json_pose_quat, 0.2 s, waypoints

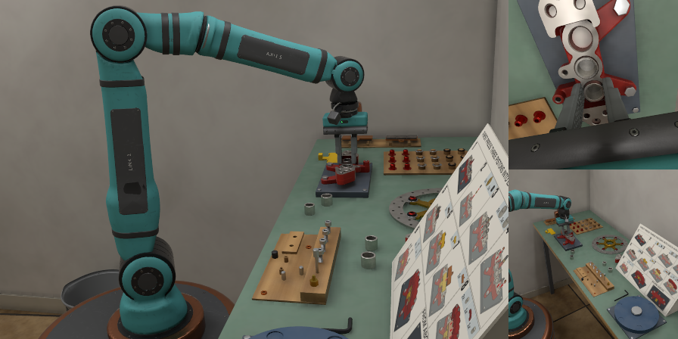R 589 178 56, 0 0 -100, -99 13 0, 26. Camera 550 -1178 505, -15 94 -32, 99 12 -9
{"arm": {"position": [0.589, 0.178, 0.056], "rotation": [0.001, -0.660, 0.751, -0.001], "gripper": 0.026}}

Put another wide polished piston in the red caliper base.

{"arm": {"rotation": [-0.002, -0.658, 0.753, 0.000], "gripper": 0.033}}
